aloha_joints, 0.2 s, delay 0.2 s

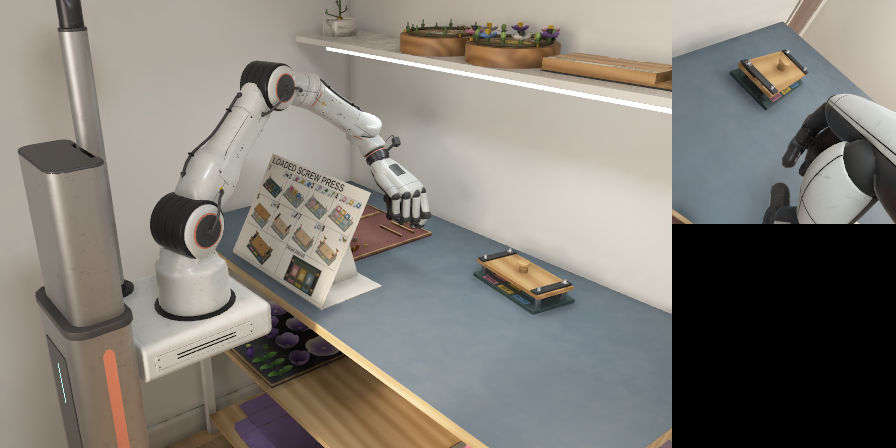R joints -15 41 80 -66 87 94, 708 21 94, 1 -5 -100, 6 -100 5, 11, tips 25 43 155, 25 89 157, 9 62 106, -14 57 94, -30 55 85. Torso joints 516. Base. Camera -478 -1168 799, 57 72 -38, 78 -62 -1
[-0.262, 0.720, 1.390, -1.157, 1.512, 1.640, 0.08, 0.025, 0.043, 0.155, 0.025, 0.089, 0.157, 0.009, 0.062, 0.106, -0.014, 0.057, 0.094, -0.030, 0.055, 0.085, 0.516, 0.000, 0.000, 0.000]

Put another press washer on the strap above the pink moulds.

[-0.413, 0.773, 1.299, -1.146, 1.696, 1.670, 0.08, 0.025, 0.043, 0.155, 0.025, 0.089, 0.157, 0.009, 0.062, 0.106, -0.014, 0.057, 0.093, -0.030, 0.056, 0.084, 0.516, 0.000, 0.000, 0.000]
